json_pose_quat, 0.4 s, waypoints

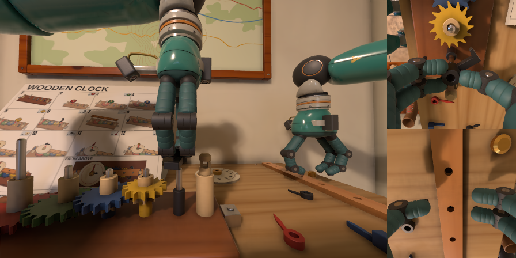R 477 -300 24, 0 0 -100, 0 -100 0, 43, tips 0 -31 130, 12 28 130, -12 28 130. L 374 1 90, -1 1 -100, 100 -5 -1, 10, tips 0 16 129, 12 -12 131, -12 -12 131. Base. Camera 197 -6 123, 100 -6 2, -6 -100 0
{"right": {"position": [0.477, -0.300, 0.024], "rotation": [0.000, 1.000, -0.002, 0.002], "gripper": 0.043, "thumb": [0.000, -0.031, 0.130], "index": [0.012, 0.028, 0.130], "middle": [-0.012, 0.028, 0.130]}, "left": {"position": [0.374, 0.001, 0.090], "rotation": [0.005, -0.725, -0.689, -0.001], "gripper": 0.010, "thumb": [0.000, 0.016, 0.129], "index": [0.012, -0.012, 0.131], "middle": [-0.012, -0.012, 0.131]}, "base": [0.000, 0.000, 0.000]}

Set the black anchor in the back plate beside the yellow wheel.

{"right": {"gripper": 0.044, "thumb": [0.000, -0.030, 0.129], "index": [0.012, 0.030, 0.131], "middle": [-0.012, 0.030, 0.131]}, "left": {"position": [0.375, 0.001, 0.076], "rotation": [0.011, -0.741, -0.671, 0.006], "gripper": 0.000, "thumb": [0.000, 0.013, 0.128], "index": [0.012, -0.009, 0.130], "middle": [-0.012, -0.009, 0.129]}}
